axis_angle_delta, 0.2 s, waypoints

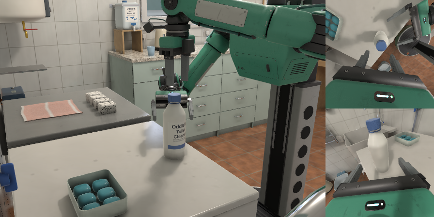R 586 95 106, 42 85 -31, 90 -44 1, 110. L 618 176 250, 0 1 -100, -91 -41 0, 62. Camera 1055 898 437, -45 -84 -31, -88 48 -1

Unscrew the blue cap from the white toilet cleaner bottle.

right position: 1.4 2.9 -1.1; rotation: -0.30 0.73 -0.61 0.1
left position: 0.0 -0.1 -0.1; rotation: 0.00 0.00 -1.00 23.5
